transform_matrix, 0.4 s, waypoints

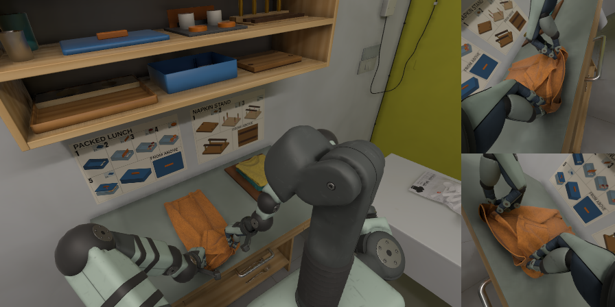R 439 -55 21, 0 10 -99, 94 35 4, 1, tips 13 31 106, 17 45 106, 4 45 105, -11 39 102. L 425 74 15, 3 -8 -100, -85 52 -6, 0, tips 9 -35 104, 18 -44 106, 4 -49 104, -11 -40 102. Base. Camera -69 216 800, 72 -41 -55, -53 -85 -6
right matrix: -0.353 0.935 -0.001 0.439 0.930 0.352 0.105 -0.055 0.098 0.036 -0.994 0.021; gripper: 0.001; thumb: 0.013 0.031 0.106; index: 0.017 0.045 0.106; middle: 0.004 0.045 0.105; ring: -0.011 0.039 0.102
left matrix: -0.526 -0.850 0.027 0.425 -0.849 0.523 -0.078 0.074 0.052 -0.064 -0.997 0.015; gripper: 0.000; thumb: 0.009 -0.035 0.104; index: 0.018 -0.044 0.106; middle: 0.004 -0.049 0.104; ring: -0.011 -0.040 0.102
base: 0.000 0.000 0.000

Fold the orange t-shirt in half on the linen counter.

right matrix: -0.354 0.935 0.000 0.436 0.930 0.352 0.105 -0.055 0.098 0.037 -0.995 0.023; gripper: 0.000; thumb: 0.014 0.054 0.097; index: 0.017 0.032 0.101; middle: 0.004 0.040 0.103; ring: -0.011 0.038 0.102
left matrix: -0.519 -0.854 0.026 0.422 -0.853 0.516 -0.078 0.075 0.053 -0.063 -0.997 0.018; thumb: 0.014 -0.051 0.098; index: 0.016 -0.030 0.100; middle: 0.004 -0.047 0.103
